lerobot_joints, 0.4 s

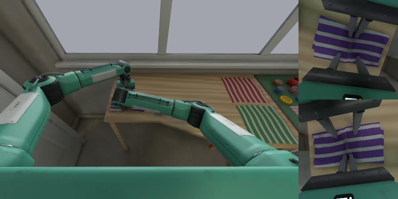R joints 54 -1 -80 82 32 -88 72, 566 142 757, 36 2 -93, 9 -100 1, 8. L joints 73 23 -92 67 89 -85 -131, 646 145 763, -24 -2 -97, -9 100 0, 50. Torso joints 612. Base. Head 0 52. Camera 131 1 1396, 61 0 -79, 0 -100 0
{"right_j1.pos": 53.9, "right_j2.pos": -1.2, "right_j3.pos": -79.5, "right_j4.pos": 81.6, "right_j5.pos": 32.2, "right_j6.pos": -88.1, "right_j7.pos": 72.5, "right_grip.pos": 8, "left_j1.pos": 72.7, "left_j2.pos": 23.5, "left_j3.pos": -91.6, "left_j4.pos": 67.4, "left_j5.pos": 89.0, "left_j6.pos": -85.1, "left_j7.pos": -131.3, "left_grip.pos": 46, "t1.pos": 612.3, "forward.pos": 0.0, "left.pos": 0.0, "turn_left.pos": 0.0, "pan.pos": -0.1, "tilt.pos": 52.0}

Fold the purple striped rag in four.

{"right_j1.pos": 53.7, "right_j2.pos": -1.2, "right_j3.pos": -79.6, "right_j4.pos": 81.3, "right_j5.pos": 32.2, "right_j6.pos": -87.9, "right_j7.pos": 72.4, "right_grip.pos": 7, "left_j1.pos": 72.2, "left_j2.pos": 23.2, "left_j3.pos": -91.7, "left_j4.pos": 67.0, "left_j5.pos": 88.7, "left_j6.pos": -84.7, "left_j7.pos": -131.4, "left_grip.pos": 46, "t1.pos": 612.1, "forward.pos": 0.0, "left.pos": -0.1, "turn_left.pos": 0.0, "pan.pos": -0.1, "tilt.pos": 52.0}
